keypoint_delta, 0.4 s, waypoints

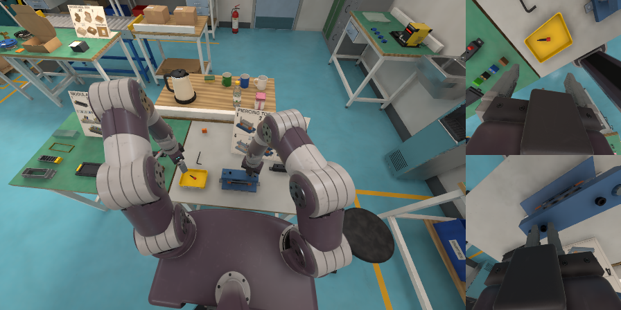R 94 784 385, 0 100 0, -91 0 42, 19. L -262 693 398, 0 100 0, 64 0 -77, 94. Base. Camera 913, 0 84 54, 100 0 0

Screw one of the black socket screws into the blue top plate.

R499504500504500520497500481 L500500500500500500500500500 B500500500
